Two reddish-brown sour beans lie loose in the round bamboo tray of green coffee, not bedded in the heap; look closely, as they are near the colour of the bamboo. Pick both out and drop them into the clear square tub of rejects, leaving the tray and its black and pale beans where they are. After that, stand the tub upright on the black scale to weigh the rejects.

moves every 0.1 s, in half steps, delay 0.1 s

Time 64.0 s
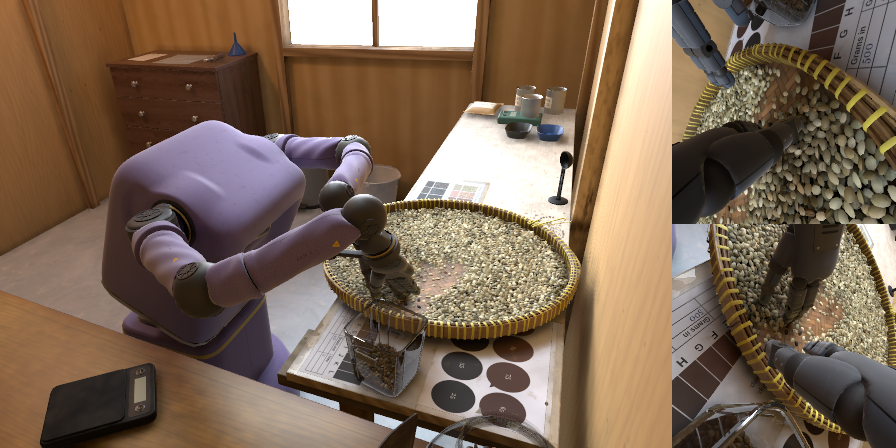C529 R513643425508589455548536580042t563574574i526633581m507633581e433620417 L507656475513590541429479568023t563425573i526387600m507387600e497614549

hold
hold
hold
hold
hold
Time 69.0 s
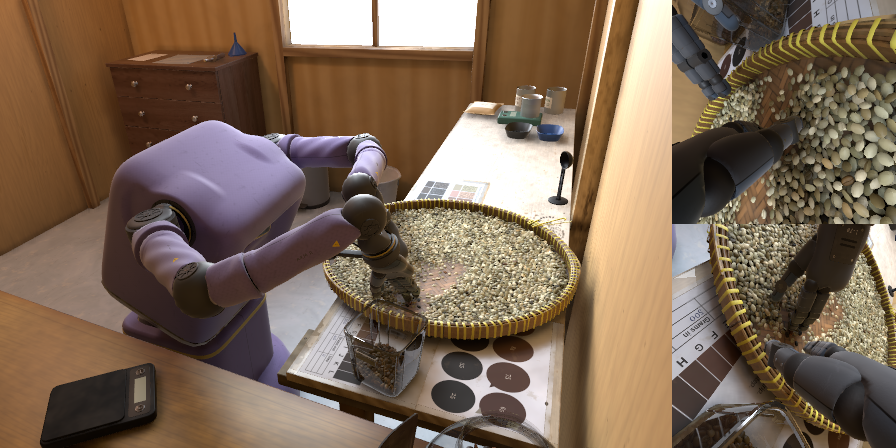C529 R513643425508589455548536580042t563574574i526633581m507633581e433620416 L518656476528590532463479590023t563425573i526387600m507387600e505617559

L516498501500524502500
L514498499500522502500
L512498497500518502500
L510498497500512502500
L504498498500506502500
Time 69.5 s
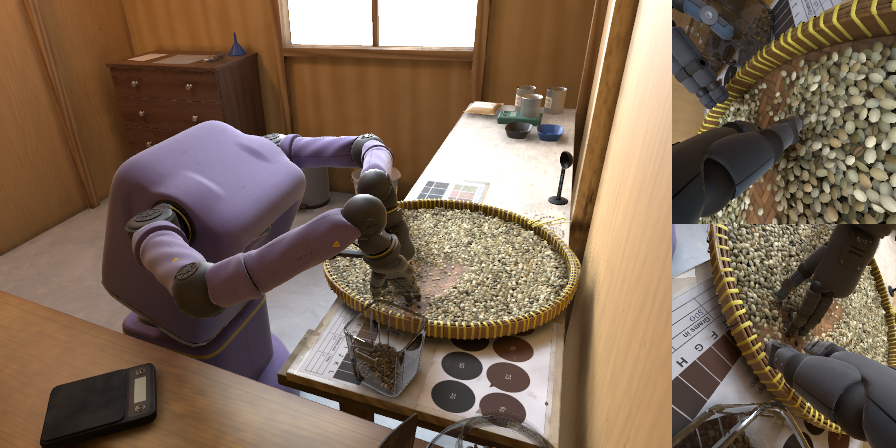C529 R513643425508589455548536580042t563574574i526633581m507633581e433620416 L522656476532591525484479596023t563425573i526387600m507387600e507618562

L500498502500502500500
hold
Li500499500
hold
hold
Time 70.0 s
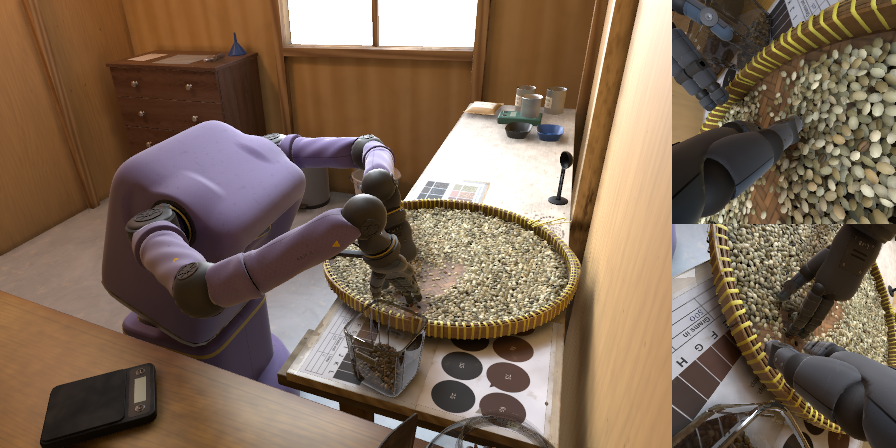C529 R513643425508589455548536580042t563574574i526633581m507633581e433620416 L523656475532592524487479597023t563425573i526387600m507387600e507619562

hold
Li500501500
hold
hold
hold
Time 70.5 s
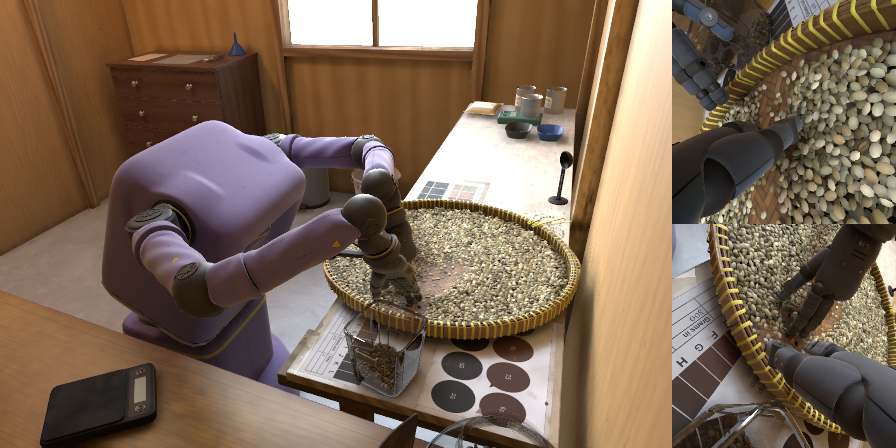C529 R513643425508589455548536580042t563574574i526633581m507633581e433620416 L523656475532592524486479597023t563425573i526387600m507387600e507619562

hold
hold
hold
hold
hold
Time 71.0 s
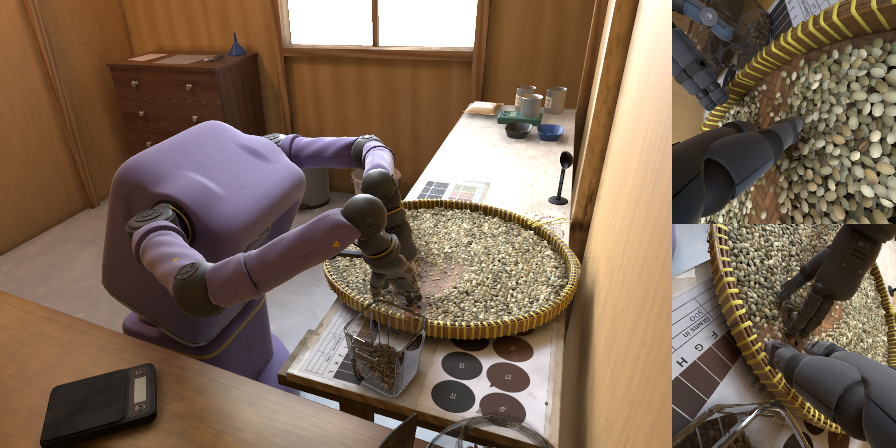C529 R513643425508589455548536580042t563574574i526633581m507633581e433620416 L523656475532592524486479597023t563425573i526387600m507387600e507619562

hold
hold
hold
L508498501500512502500
L516498498500522504500
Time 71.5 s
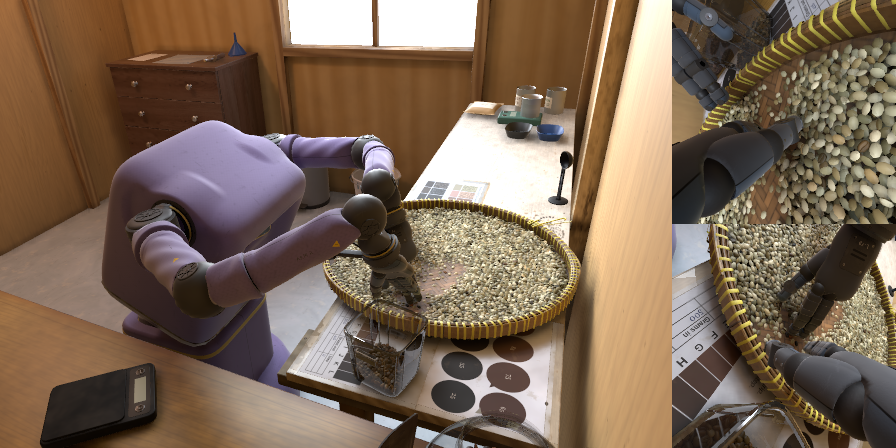C529 R513643425508589455548536580042t563574574i526633581m507633581e433620416 L523656475532592524486479597023t563425573i526387600m507387600e507619562

L514500497500520504500
L507498495500514502500
L505498494502510502500
L503498492502508502500e489496485
L501498494500506500500e491490489
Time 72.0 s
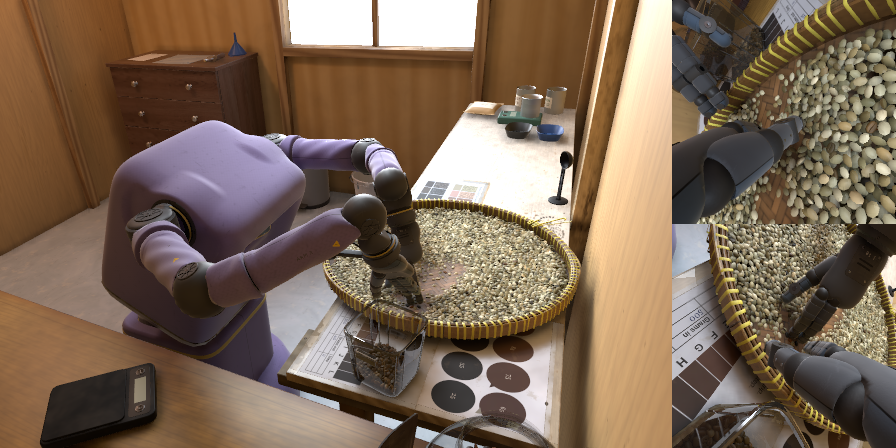C529 R513643425508589455548536580042t563574574i526633581m507633581e433620416 L526656473532593519503479598023t563425573i526387600m507387600e507621561

L500498498500504500500i500499500e495494491
hold
hold
L498498502
hold
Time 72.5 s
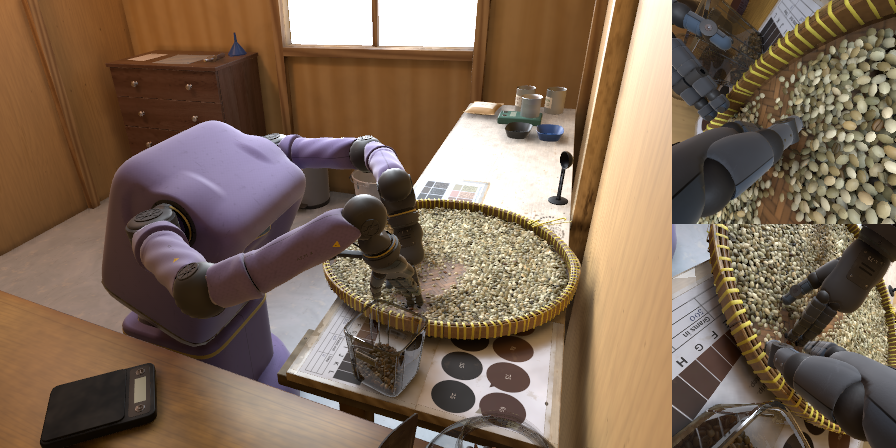C529 R513643425508589455548536580042t563574574i526633581m507633581e433620416 L526656472532593518506479598023t563425573i526386600m507386600e506619560

hold
Li500501500
hold
hold
hold
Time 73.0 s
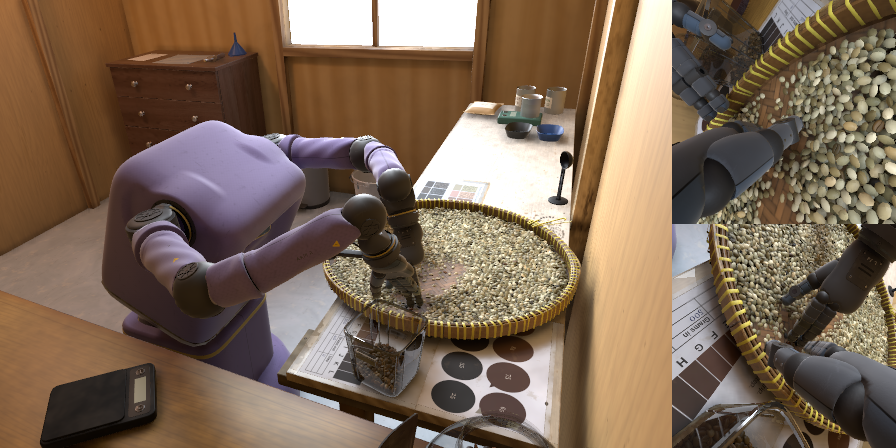C529 R513643425508589455548536580042t563574574i526633581m507633581e433620416 L526656472532593518506479598023t563425573i526387600m507387600e506619560

hold
hold
hold
hold
hold
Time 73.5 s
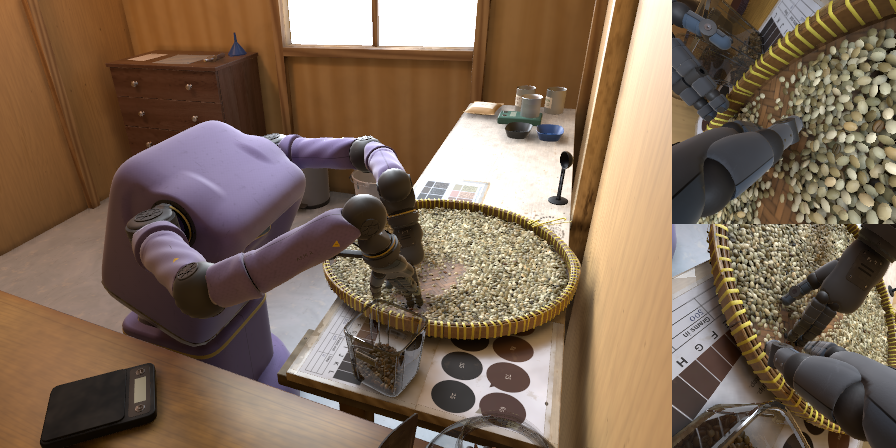C529 R513643425508589455548536580042t563574574i526633581m507633581e433620416 L526657472532593518506479598023t563425573i526387600m507387600e506619560

hold
hold
hold
hold
hold
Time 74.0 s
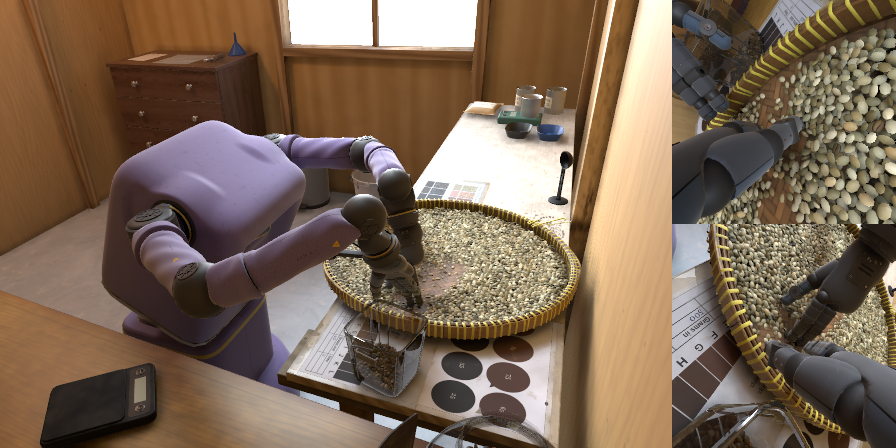C529 R513643425508589455548536580042t563574574i526633581m507633581e433620416 L526657472532593518506479598023t563425573i526387600m507387600e506619560

hold
hold
hold
hold
hold
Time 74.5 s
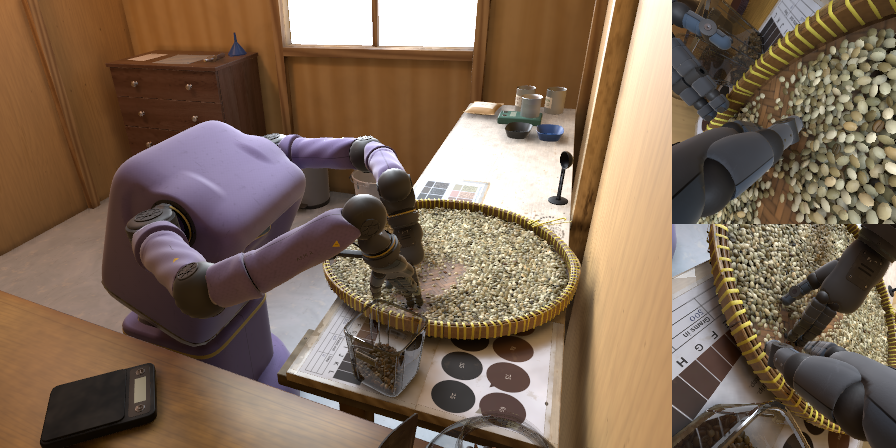C529 R513643425508589455548536580042t563574574i526633581m507633581e433620416 L526657472532593518506479598023t563425573i526387600m507387600e506619560

hold
hold
hold
hold
hold
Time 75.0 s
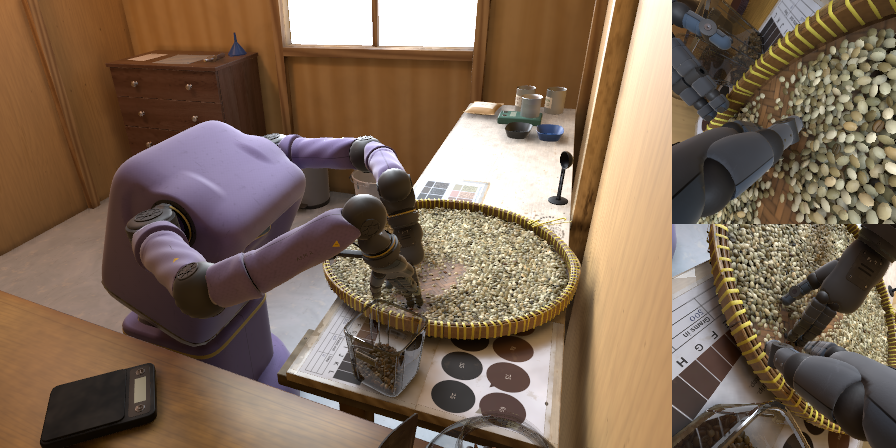C529 R513643425508589455548536580042t563574574i526633581m507633581e433620416 L526657472532593518506479598023t563425573i526387600m507387600e506619560

hold
hold
hold
Li500500501
hold
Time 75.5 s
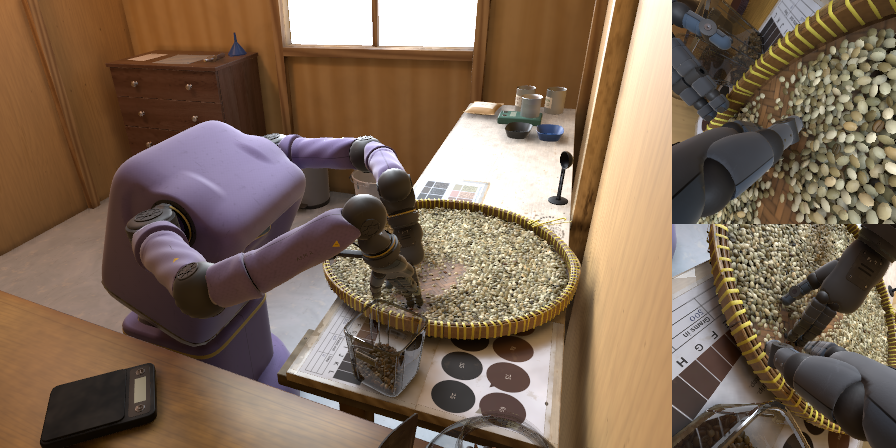C529 R513643425508589455548536580042t563574574i526633581m507633581e433620416 L526657472532593518506479598023t563425573i526387600m507387600e506619560

hold
hold
hold
hold
Li500501500
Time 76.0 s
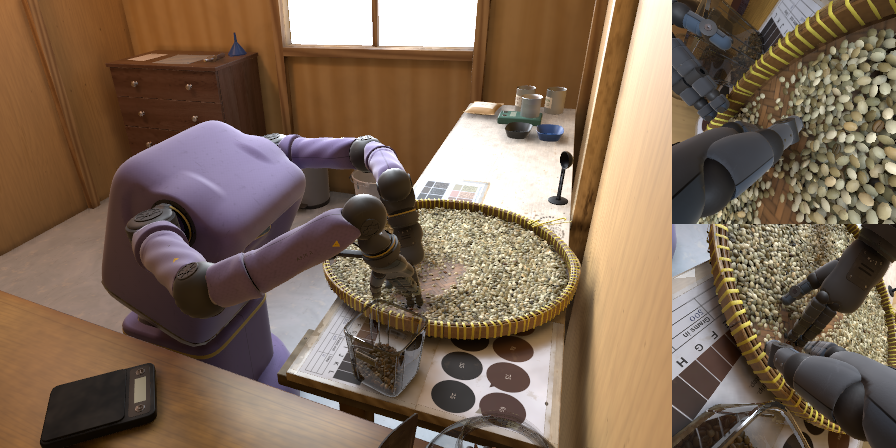C529 R513643425508589455548536580042t563574574i526633581m507633581e433620416 L526656472532593518506479598023t563425573i526386600m507386600e506619560

hold
hold
hold
hold
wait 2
R502498504494496501500 Li500501500
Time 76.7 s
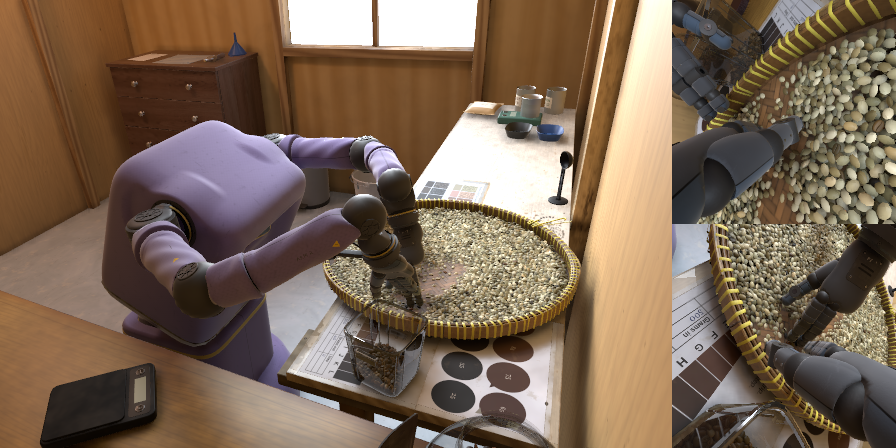C529 R513643425508589455548536580042t563574574i526633581m507633581e433620416 L526657472532593518506479598023t563425573i526387600m507387600e506619560

R508502505488492503500
R515506509482486504500 L498498504
R519508514475482506500 L498498504500498500500
R521510516471480505500 L498498504500496500500
R521512516469480505500e526492525 L496498504
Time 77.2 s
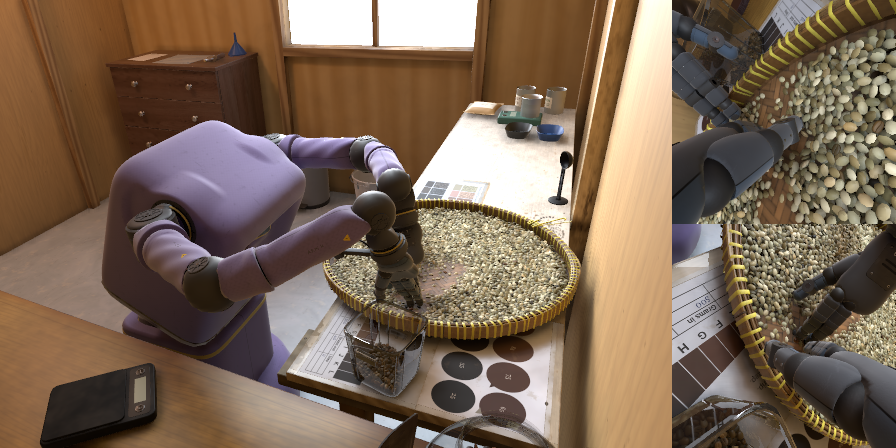C529 R517644426511582444539548579042t563574574i526633581m507633581e437619420 L526657472532593518505479598023t563425573i526387600m507387600e506619560

R516512518474484504500 L496498504502496498500
R511510515480490502500
R503510510488494501500 L496498502500498500500i500501500
R499512510492498501500 L498498502500498500500
R499514506 L498498502500498500500
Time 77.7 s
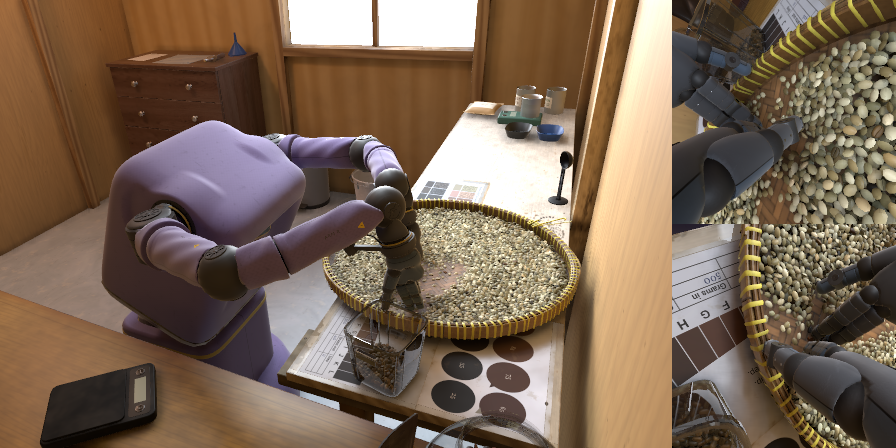C529 R521647430516569430527565571043t563573574i526633581m507633581e442617424 L526656472532593519502479598023t563425573i526387599m507387599e506619560

R500516504496500500500t499502499
R498516502t498503498
Rt497504498
Rt497505497
Rt496505497 Li500500501
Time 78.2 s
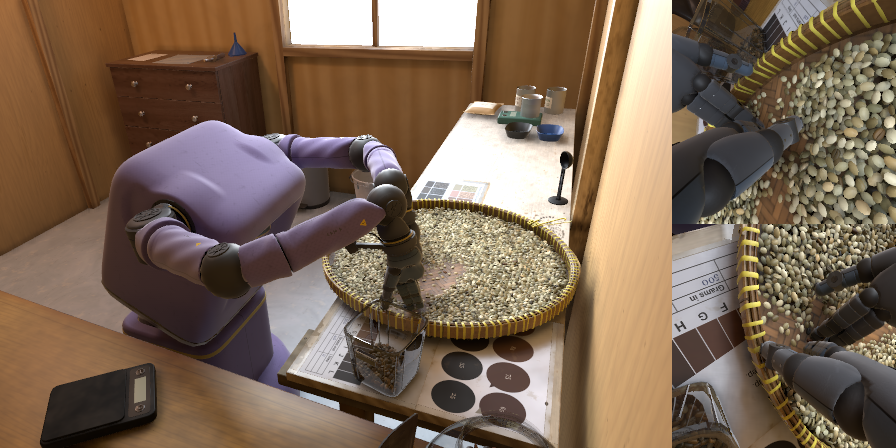C529 R521647431516569429526566570045t565571575i526633581m507633581e443617425 L525656472532593520501479598023t563425573i526387600m507387600e506619560

hold
Rt497505497
Rt495506496
hold
Rt496505497
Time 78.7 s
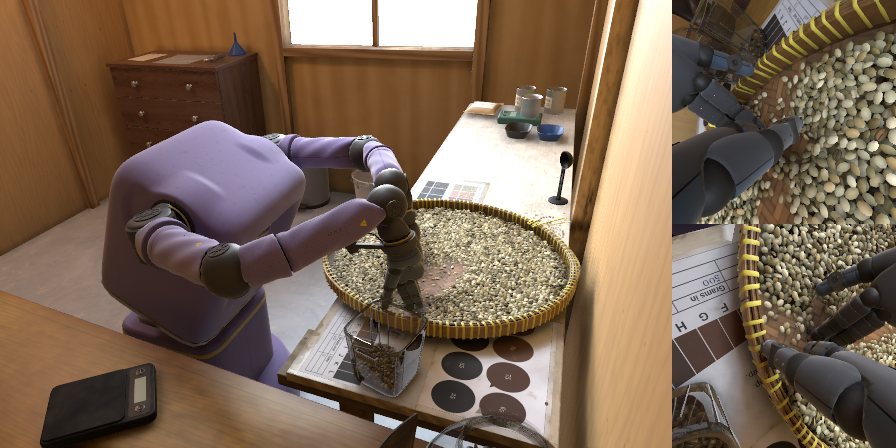C529 R521647431516569429526566570044t565573574i526633581m507633581e443617425 L525656472532593519501479598023t563425573i526387600m507387600e506619560

Rt494506496
Li500501500
Rt493506497
Li500500499
hold
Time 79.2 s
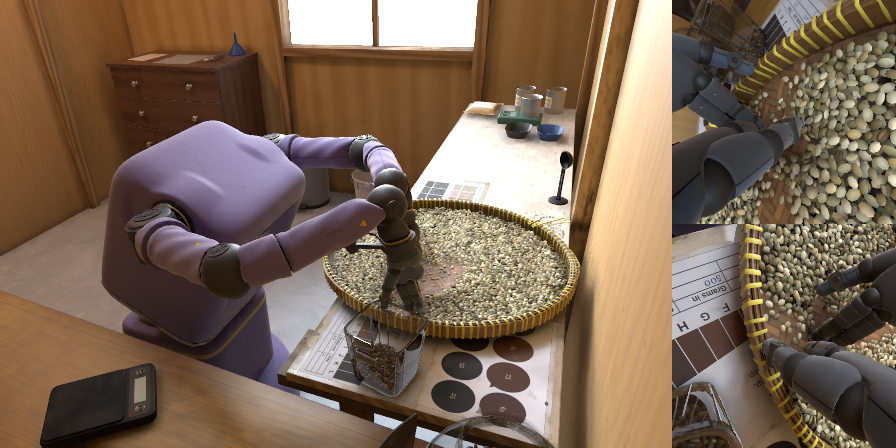C529 R521647430516569429526566570044t565573573i526633581m507633581e443617425 L525656472532593519501479598022t563425573i526387600m507387600e506619560

Rt493506498
Rt492506498
hold
Rt491507498
hold
